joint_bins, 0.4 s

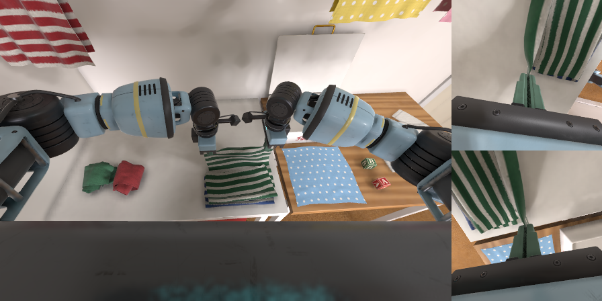R joints 85 31 -77 94 67 -90 -33, 508 -145 245, 6 0 -100, 100 6 6, 3. L joints 98 20 -97 92 76 -79 -12, 487 55 245, 7 0 -100, -99 -7 -8, 3. Torso joints 469. Base. Head 0 55. Camera 144 0 736, 57 0 -82, 0 -100 0

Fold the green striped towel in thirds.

121 142 120 165 107 138 153 9 126 133 120 160 100 130 161 9 128 128 128 128 128 128
